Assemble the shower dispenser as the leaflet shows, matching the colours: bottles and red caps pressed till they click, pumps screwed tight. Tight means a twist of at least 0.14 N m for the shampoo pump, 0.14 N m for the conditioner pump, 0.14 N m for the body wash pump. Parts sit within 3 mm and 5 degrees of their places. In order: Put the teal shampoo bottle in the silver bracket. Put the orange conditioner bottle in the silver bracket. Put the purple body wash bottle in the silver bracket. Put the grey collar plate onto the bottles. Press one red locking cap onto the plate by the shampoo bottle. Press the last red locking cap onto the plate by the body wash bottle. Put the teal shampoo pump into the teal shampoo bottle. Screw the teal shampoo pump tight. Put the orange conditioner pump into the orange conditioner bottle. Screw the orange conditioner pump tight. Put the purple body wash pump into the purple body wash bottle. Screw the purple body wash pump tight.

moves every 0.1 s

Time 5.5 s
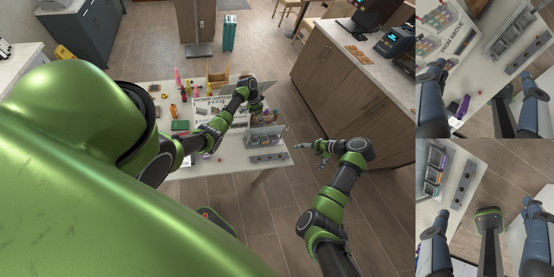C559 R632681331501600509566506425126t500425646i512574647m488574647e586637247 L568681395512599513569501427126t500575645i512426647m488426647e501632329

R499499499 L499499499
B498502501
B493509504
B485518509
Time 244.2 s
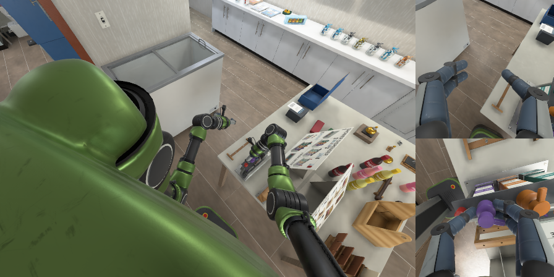C559 R567707339500600500587500549026t500479645i512521647m488522647e564633265 L527675390527564572594500465061t500539645i512462647m488462646e466655276

R501500499500556500500t500522490i500482493
R500499499500565500500t500519493i500484495m500485495
R501499498500568500500t500517494i500486496m500487496
R501499498501569500500t500516494m500488496
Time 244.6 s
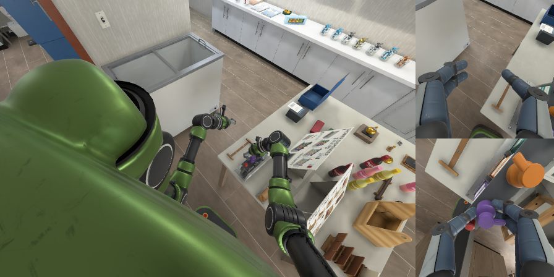C559 R567708339501600499598499480023t500480644i512520646m488519646e563642253 L527675390527564572594500465061t500539645i512462647m488462646e466655276

R501499498501569500500t500516494i500487496
R500499498501569500500t500515495i500488496m500490497
R501499498501569500500t500514495i500489496
R501499498501568500500i500490497m500491497
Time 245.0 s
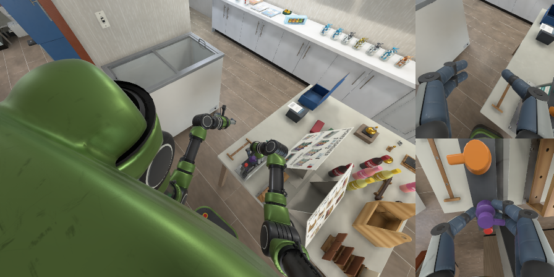C559 R567708339500600498552498414023t500479645i512519646m488519646e558648240 L527675390527564572594500465061t500539645i512462647m488462646e466655276

R500499498502554500500t500507498i500495499m500496499
R500499498502532500500t500501500i500501500m500501500
Rt500499500i500502500m500502500
R500499498500504499500t500498500i500503500m500503500
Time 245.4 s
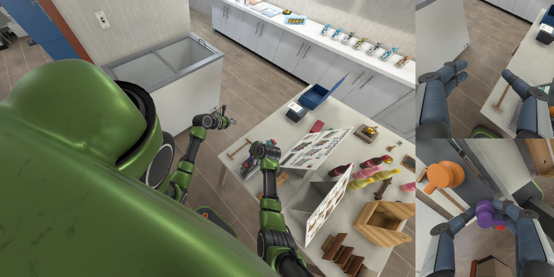C559 R567708340499600500506500400026t500477645i512521646m488521646e555650236 L527675390527564572594500465061t500539645i512462647m488462646e466655276

R500500498500490499500t500497500i500504500m500504500
R500500498500468499500i500504500m500504500
R500500498500449500500t500498500
R500498499501437501500t500498499
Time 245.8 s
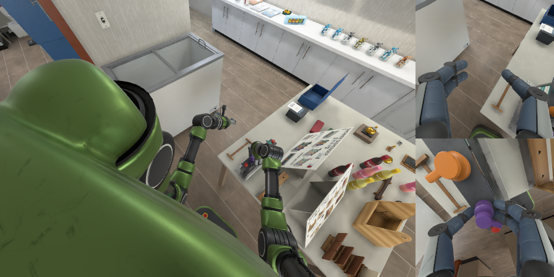C559 R567708339501600499535499406034t500474645i512525646m488524646e557649238 L527675390527564572594500465061t500539645i512462647m488462646e467655276

R500499499501433501500t500499499
R500498500501432501500i500501500
R500498500500432501500t500500501i500502500m500501500
R500498499500432501500m500502500
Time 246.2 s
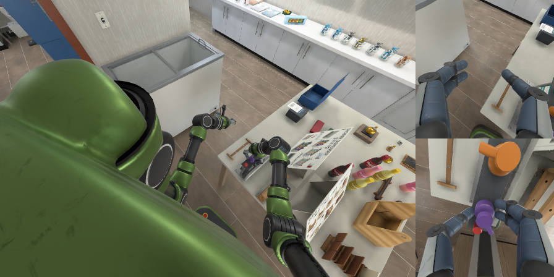C559 R567708339501600500592499461035t500473644i512526647m488525646e561644249 L527675390527564572594500465061t500539645i512462647m488462646e466655276

R500498499499432501500t500499501i500499500m500499500
R500498498499432501500t500504499i500494499m500495499
R499498498499442501500t500505500i500495500m500496500
R499498498499463501500t500504500i500495500m500496500
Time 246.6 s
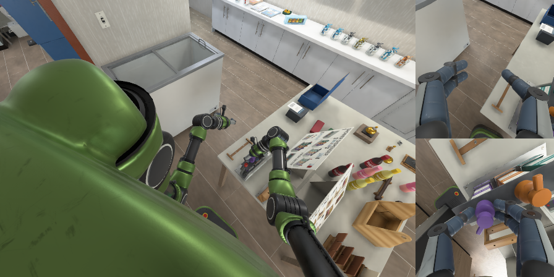C559 R567708339500600501592500539030t500475645i512523646m488523646e564634263 L527675390527564572594500465061t500539645i512462647m488462646e466655276

Rt500503501m500497501
Rt500504499i500497499m500497499
R500499498500510499500t500514494i500488496m500489496
R500499498500532499500t500523489i500481493m500482493
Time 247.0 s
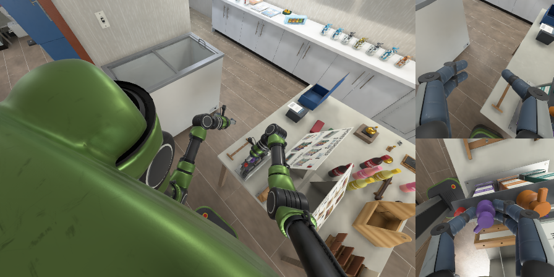C559 R567708339500600500587500550025t500479645i512521646m488521646e564632265 L527675390527564572594500465061t500539645i512462647m488462646e466655276

R500499499500553499500t500519491i500484494m500485494
R500499499500564500500t500519493i500483495m500484495
R501499499501568500500t500518493
R501499498501569500500m500485495
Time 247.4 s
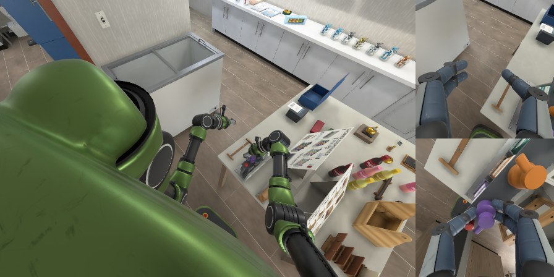C559 R567708339501600499599499484023t500480644i512520646m488519646e563641254 L527675390527564572594500465061t500539645i512462647m488462646e466655276

R501499498501569500500t500518493i500485494
R500499498501569500500t500517494i500486495m500487496
R500499498501568500500t500516494i500487495m500488496
R501499498501567500500i500488496
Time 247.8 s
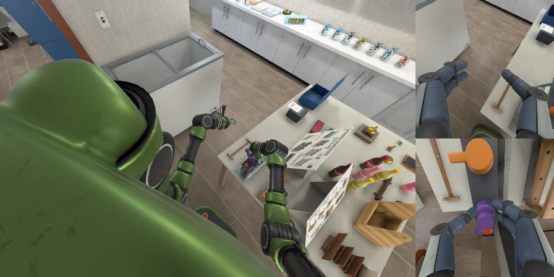C559 R567708339500600498554498416023t500479644i512519646m488519646e558648241 L527675390527564572594500465061t500539645i512462647m488462646e466655276

R500499498502558500500t500515495i500489496m500490497
R500499499502537499500
R500499498502517499500t500514495
hold
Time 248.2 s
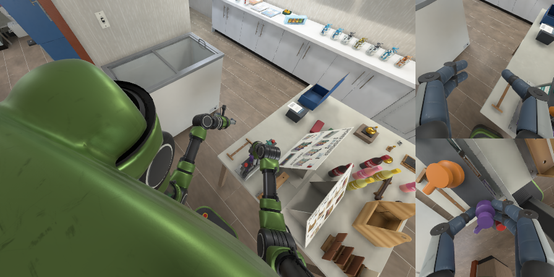C559 R567708340500600500506500400023t500479644i512519646m488519646e555650236 L527675390527564572594500465061t500539645i512462647m488462646e466655276

hold
Rm500491497
Rt500509497i500494498m500494498
Rt500501500i500499500m500499500
R500499498500499500500t500499500i500501500m500501500
R500499498500500500500t500498500i500502500m500503500
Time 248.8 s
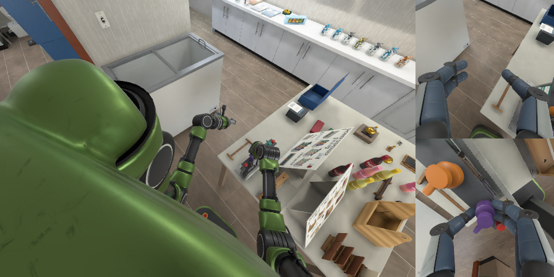C559 R567708340500600500505500400026t500477645i512520646m488520646e555650236 L527675390527564572594500465061t500539645i512462647m488462646e466655276

R500499498500492500500t500497500i500504500m500504500
R500499498500472500500t500494500i500508500m500508500
R500499499500452500500t500492500i500508500m500508500
R500499499500439500500
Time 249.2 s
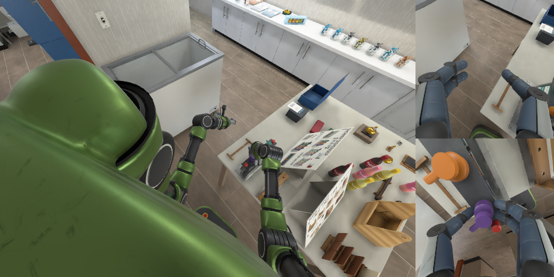C559 R567708339501600499532499405038t500471645i512526646m488526646e557649238 L527675390527564572594500465061t500539645i512462647m488462646e467655276

R500499500500434501500t500498500
R500499500500432501500
R500498499500432501500i500501500
R500498499500432501500
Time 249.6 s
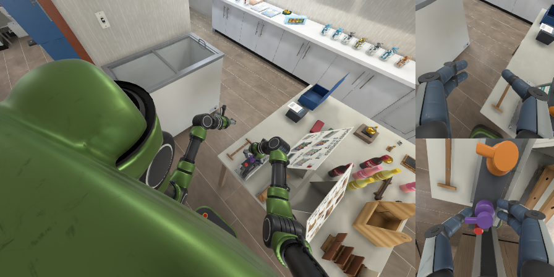C559 R567708339501600500591499458043t500469645i512529646m488529646e561644248 L527675390527564572594500465061t500539645i512462647m488462646e466655276

R500498498500432501500t500504500i500496500m500496500
R500499498500432501500
R499499498499439501500t500509500i500490500m500491500
R499498498499459501500t500504500i500496500m500496500
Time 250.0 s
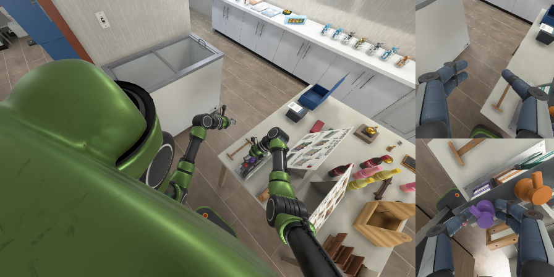C559 R567708339500600501593499536035t500473645i512525646m488525646e564635262 L527675390527564572594500465061t500539645i512462647m488462646e466655276

R499498498499480500500t500503500i500496500m500496500
Rt500501500i500499500m500499500
R500499498500506500500t500509497i500492498m500493498
R501499498500528500500t500521492i500483494m500484495
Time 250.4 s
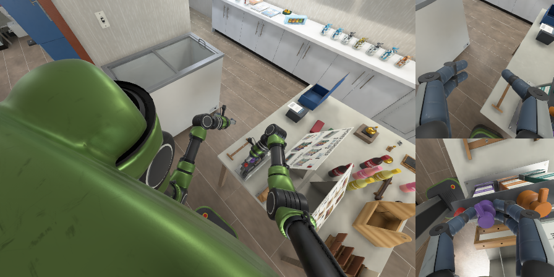C559 R567708339500600500586500550027t500478644i512522646m488522646e564633265 L527675390527564572594500465061t500539645i512462647m488462646e466655276

R501500499500549500500t500528487i500477491m500478492
R500499499500562500500t500525489i500479492
R500499498500567500500t500524490i500481493m500481493
R500499498500569500500t500522491i500482494m500483494
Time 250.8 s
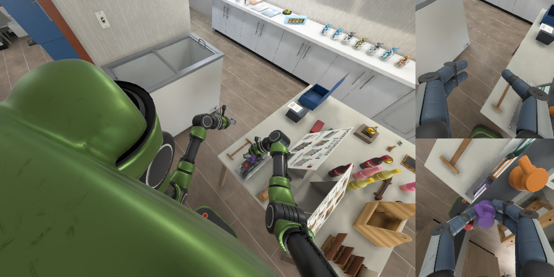C559 R567708339501600500599499488023t500480644i512519646m488519646e563641254 L527675390527564572594500465061t500539645i512462647m488462646e466655276

R501499498500569500500t500521491i500483494m500484494
R501499498501569500500t500520492i500484494m500485495
R501499498501568500500t500519493i500485495m500486495
R501499498502568500500
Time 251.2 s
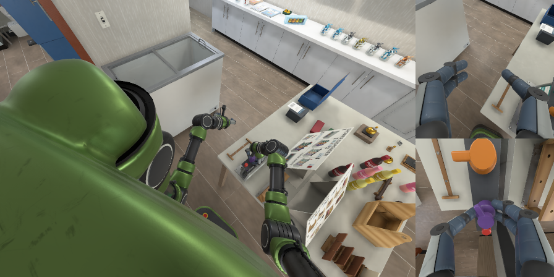C559 R567708339500600498558499419023t500479644i512519646m488519646e559648241 L527675390527564572594500465061t500539645i512462647m488462646e466655276

R500499498502561500500t500513496i500489497m500490497
R500499498502541499500t500504499i500497499m500497499
R500499498501520499500t500499500i500501500m500501500
Rt500498500i500502500m500502500
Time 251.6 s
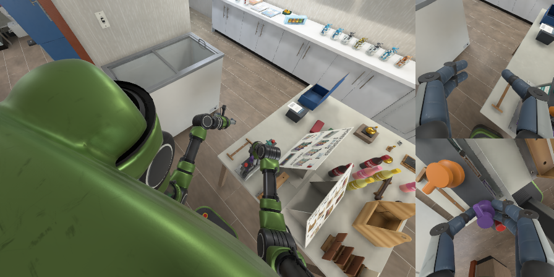C559 R567708340500600500507500400025t500477644i512520646m488520646e555650237 L527675390527564572594500465061t500539645i512462647m488462646e466655276

R500499498500497500500t500498500i500504500m500504500
R500500498500477500500
R500500498500456500500t500499499
R500499499500441500500
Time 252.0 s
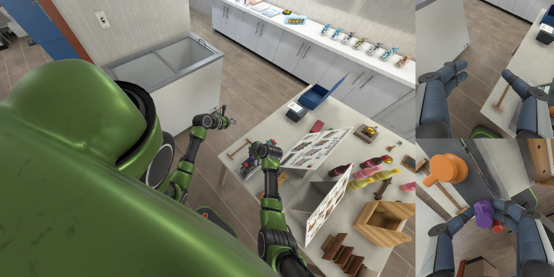C559 R567708339500600499528499404032t500475645i512523646m488523646e557649238 L527675390527564572594500465061t500539645i512462647m488462646e467655276

R500499499501435501500
R500498500501432501500
R500498499501432501500
R500498499500432501500
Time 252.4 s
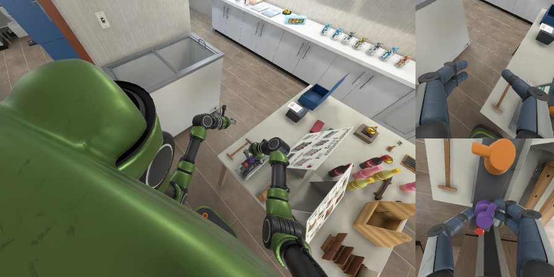C559 R567708339501600500589499454032t500475644i512524646m488524646e561645247 L527675390527564572594500465061t500539645i512462647m488462646e466655276

R500499498500432501500t500499502i500501501m500501501
R500498499499432501500t500500501i500499500m500499500
R499498498499435501500t500500501i500497500m500498500
R499498498499454500500t500504501i500495500m500495500
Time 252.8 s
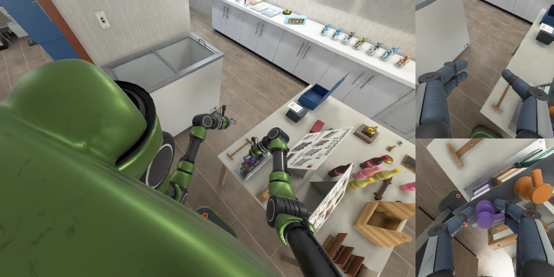C559 R567708339500600501594500533032t500474645i512524647m488524646e564635262 L527675390527564572594500465061t500539645i512462647m488462646e466655276

R499498497499476500500
R500499498t500504500i500499500
R500499498500503500500t500504498i500495498m500497499
R500499499500523500500t500511496i500489497m500491497
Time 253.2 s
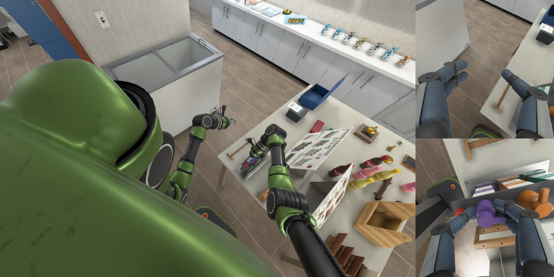C559 R567708339500600500586500551027t500478645i512522647m488521647e564632265 L527675390527564572594500465061t500539645i512462647m488462646e466655276

R500500499500545500500t500515494i500485495m500487495
R500499499500561500500t500512496i500489497m500490497
R500499499500567500500t500510497m500492498
R500499499500568500500t500511497m500492498
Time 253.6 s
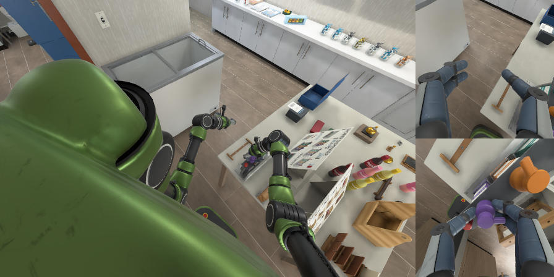C559 R567708339501600499600499491024t500478645i512520646m488520646e563640255 L527675390527564572594500465061t500539645i512462647m488462646e466655276

R500499499501568500500t500513496i500489497m500490497
R500499499501568500500t500514495i500488496
R500499499501568500500m500489497
R501499498501567499500m500490497
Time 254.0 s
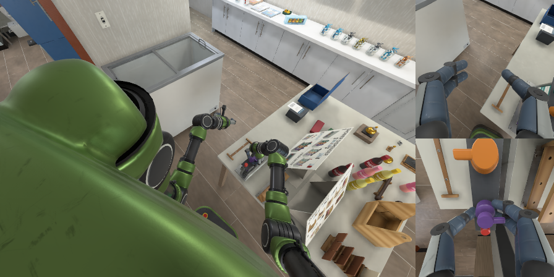C559 R567708339500600499561499421024t500478645i512520646m488519646e559648242 L527675390527564572594500465061t500539645i512462647m488462646e466655276

R501499498501563499500t500513496i500489497m500491497
R500499499502545499500
R500499499502524499500
Rt500512496i500490497m500492497
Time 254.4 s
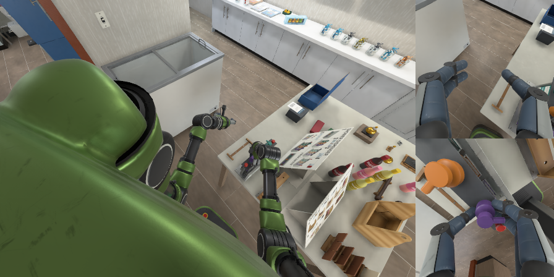C559 R567708340499600500506500400024t500478645i512520647m488519646e555650236 L527675390527564572594500465061t500539645i512462647m488462646e466655276

Rt500509497i500492497m500494498
Rt500507498i500494498m500495498
hold
Rt500508498i500493498
Rm500494498
R501499497t500509497
Ri500492498
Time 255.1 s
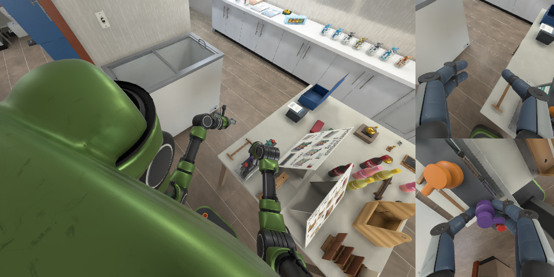C559 R567708340500600501505501400025t500478645i512520647m488519646e555650236 L527675390527564572594500465061t500539645i512462647m488462646e466655276

hold
R501499498499500500500t500511497m500493498
Rt500512496i500490497m500492498
Rt500514495m500491497
Rt500508497i500494498m500495498
Rt500501500i500499500m500499500
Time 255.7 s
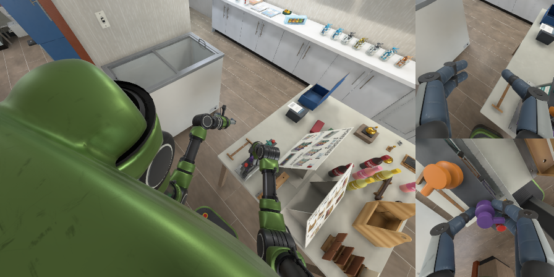C559 R567708339500600500505500400025t500477645i512520647m488519646e555650236 L527675390527564572594500465061t500539645i512462647m488462646e466655276

Rt500498500i500502500m500502500
Rt500497500i500503500m500503500
R500499498500490500500t500497500i500504500m500504500
R500499498500470500500t500497500i500504500m500504500
R500499498500450500500
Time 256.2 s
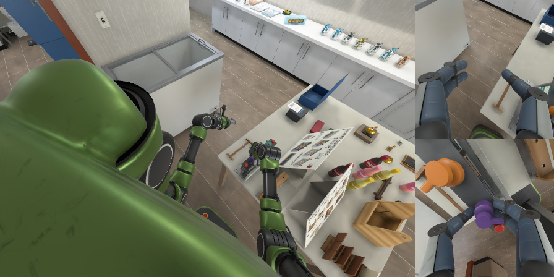C559 R567708339500600499518499402033t500473645i512524647m488523646e556650237 L527675390527564572594500465061t500539645i512462647m488462646e466655276

R500499499501438501500
R500499499501434501500i500503500m500502500
R500499500501432501500i500502500
R499499499500432501500
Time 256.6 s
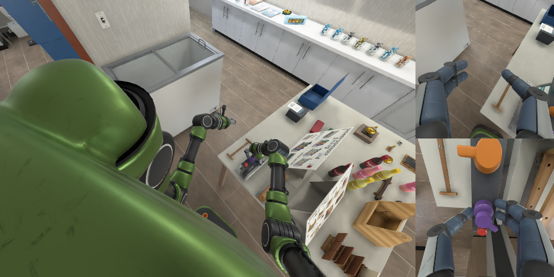C559 R567708339501600500581499441037t500472645i512526647m488525646e560646245 L527675390527564572594500465061t500539645i512462647m488462646e466655276

R499498499500432501500m500501500
R500498498500432501500i500498499m500499500
R500498498499432501500t500505499i500495499m500496499
R500498498499440501500t500504500i500495500m500496500
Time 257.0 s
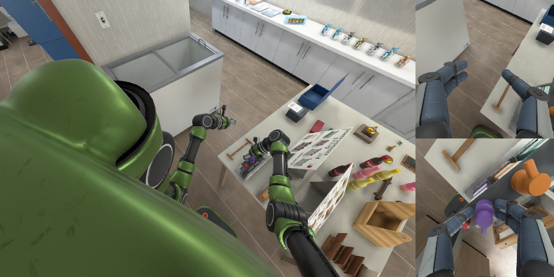C559 R567708339500600501598499520035t500473645i512525646m488525646e564637259 L527675390527564572594500465061t500539645i512462647m488462646e466655276

R499498498499461500500m500496500
R499499498499482500500t500503501i500496501m500497501
Rt500501500i500498500m500499500
R500499498500508500500t500513495i500489496m500490497
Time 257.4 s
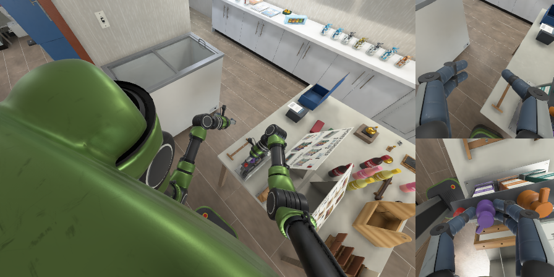C559 R567708339500600500585500552028t500477645i512522647m488522647e564632265 L527675390527564572594500465061t500539645i512462647m488462646e466655276

R500499498500528499500t500523489i500480492m500482493
R500500498500548500500t500522490
R500499499500560500500t500520492i500482494m500485495
R501498499500564500500t500514496i500486496m500490497
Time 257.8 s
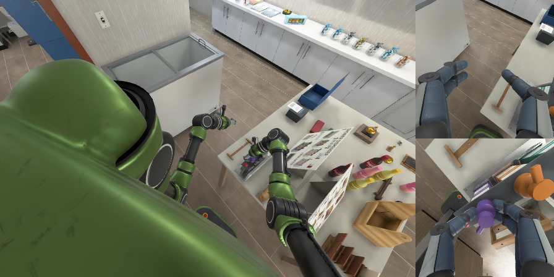C559 R567709339501600500600499508023t500480644i512521646m488519645e564638257 L527675390527564572594500465061t500539645i512462647m488462646e466655276

R501498499500565500500t500516494i500484495m500488496
R501499499501565500500t500518493i500483494m500487496
R501499499501565500500
R501499499501565500500t500518493i500485495m500489496
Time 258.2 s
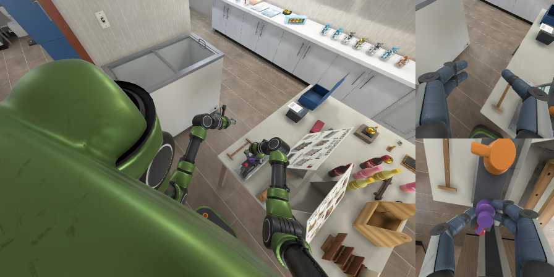C559 R567708339500600499576499436023t500479644i512520646m488518646e560646244 L527675390527564572594500465061t500539645i512462647m488462646e466655276

R502499498501565500500t500517494
R502498498502557499500t500510497i500491497m500494498
R501498498502536499500t500502500i500499500m500499500
Rt500499500i500501500m500501500
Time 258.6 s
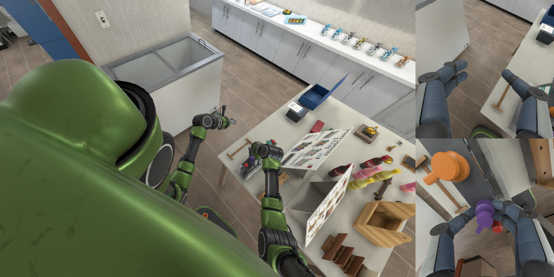C559 R567708339499600500520500402025t500477645i512520646m488518646e556650237 L527675390527564572594500465061t500539645i512462647m488462646e467655276

Rt500498500i500503500m500503500
R502499498500493499500t500497500i500504500m500504500
R501499498500473499500t500495500i500508500m500509500
R501500499500453500500t500493500
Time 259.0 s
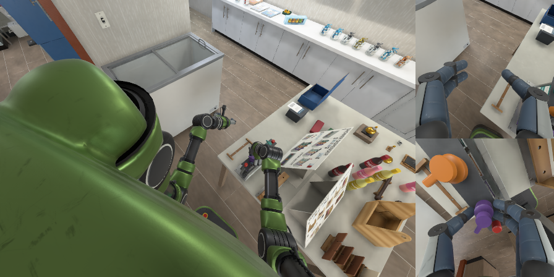C559 R568708339500600500526500404033t500473645i512524647m488523646e556650237 L527675390527564572594500465061t500539645i512462647m488462646e466655276

R500500499500440500500t500493500m500507500
R500499500500435501500t500498500i500503500
R499498499500434501500
R499498499500435501500
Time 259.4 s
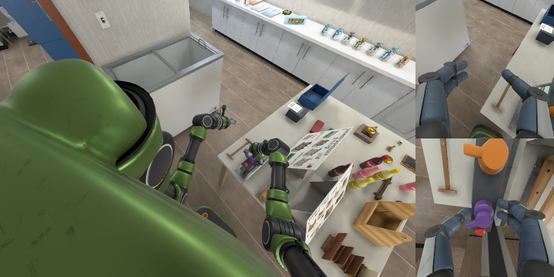C559 R568709339501600500585499447044t500468645i512530647m488529646e561645246 L527675390527564572594500465061t500539645i512462647m488462646e466655276

R499498498500435501500
R499498498500435501500t500504500i500495500m500496500
R500498498499435501500
R499499498499443501500t500510500i500490500m500490500
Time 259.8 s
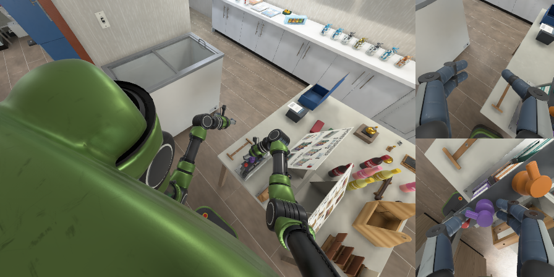C559 R567708339501600501597499523039t500471645i512527647m488527646e564637260 L527675390527564572594500465061t500539645i512462647m488462646e466655276

R499498498499463501500t500506499i500495499m500496500
R499499498499483500500t500501500i500499500m500500501
R500499498t500502500i500499500m500499500
Rt500511497i500490498m500491498
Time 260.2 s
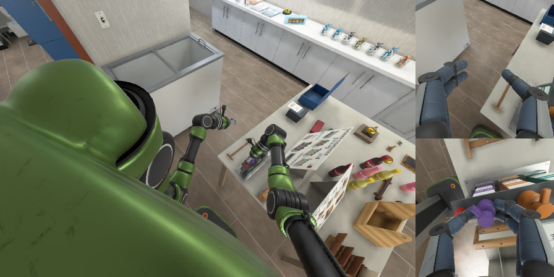C559 R567708339500600500585500553030t500476645i512523647m488524647e564632266 L527675390527564572594500465061t500539645i512462647m488462646e466655276

Rt500521492i500482494m500483494
Rt500526487i500477491m500479492
Rt500521491i500481493m500485495
Rt500517493i500483494m500488496
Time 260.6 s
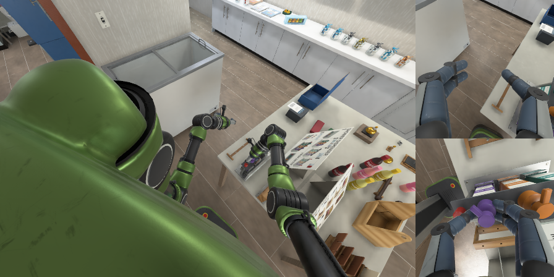C559 R567709339500600500585500553023t500480644i512521646m488519645e564632266 L527675390527564572594500465061t500539645i512462647m488462646e466655276

Rt500516494i500484495
R501498499500503500500t500515495m500489497
R500498499500509500500
R500498499500516500500
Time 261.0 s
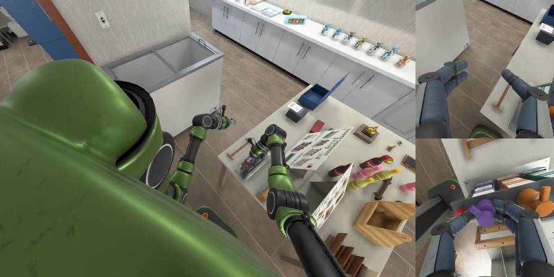C559 R567708339500600500588500548023t500479644i512521646m488519646e564632266 L527675390527564572594500465061t500539645i512462647m488462646e466655276

R500498498501522500500i500486496m500490497
R500498498501525500500t500514495i500487496m500491497
R500498498501526500500t500515495
R500499499500526501500t500516494i500485495m500489496
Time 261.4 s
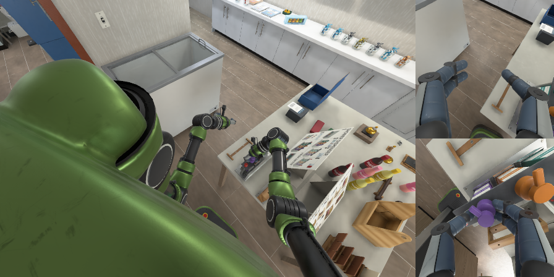C559 R567708339501600500598499520023t500479644i512521646m488519646e564637260 L527675390527564572594500465061t500539645i512462647m488462646e466655276

R500499499500527501500t500518493i500484494m500488496
R501498499500527500500
R500498498500527500500
R501498499500523500500i500485495
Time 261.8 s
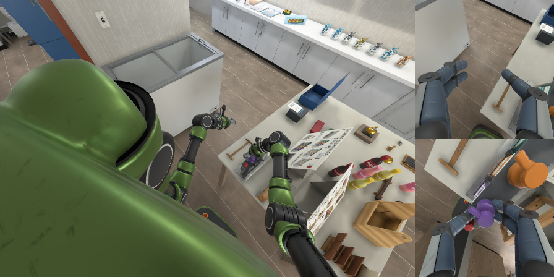C559 R567708339500600499599500489023t500480644i512520646m488519646e563640255 L527675390527564572594500465061t500539645i512462647m488462646e466655276

R501498499501515500500
R501498498501508500500
Rt500517493i500486495
hold
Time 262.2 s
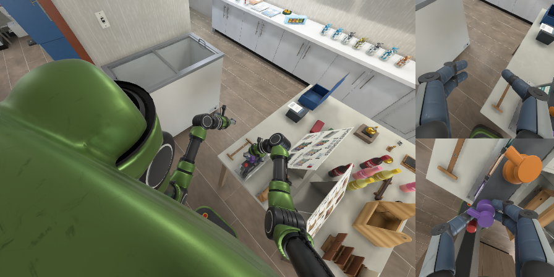C559 R567708339500600500598500480023t500479644i512520646m488519646e563642252 L527675390527564572594500465061t500539645i512462647m488462646e466655276

Rt500516494i500487495m500489496
Rt500510497i500492498m500493498
Rt500502500i500499500m500499500
Rt500499500i500501500m500501500
Rt500498500i500503500m500502500
R500499498t500497500i500504500m500504500
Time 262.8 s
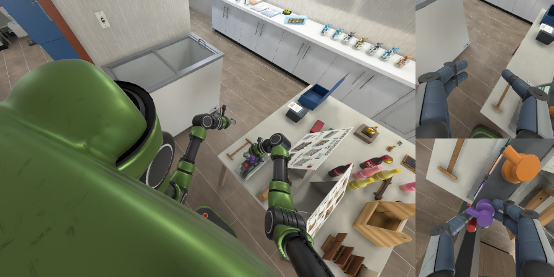C559 R567708339500600500598500479028t500476645i512522647m488521646e563642252 L527675390527564572594500465061t500539645i512462647m488462646e466655276

Rt500495500i500506500m500506500
Rt500494500i500506500m500506500
Rt500496500i500504500
Rm500503500
hold
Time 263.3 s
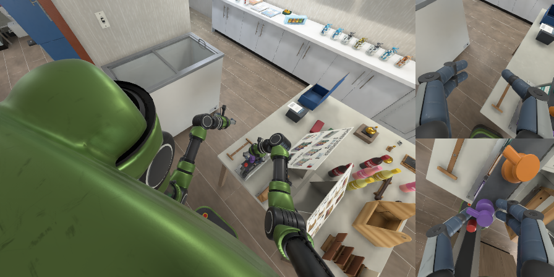C559 R567708339500600500598500479040t500471645i512528647m488527646e563642252 L527675390527564572594500465061t500539645i512462647m488462646e466655276

R500496499
R500486498
R500475497500499500500t500493500i500507500m500507500
R499464495502499500500t500490500i500510500m500510500
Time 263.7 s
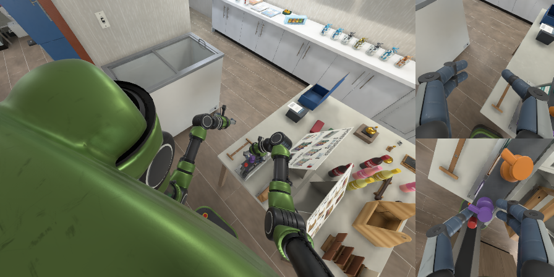C559 R567704339500600500598500479042t500470645i512529647m488529646e562642251 L527675390527564572594500465061t500539645i512462647m488462646e466655276

R498462489504499499500
R496470479509500498500
R495480467514501496500
R493487458519502496500
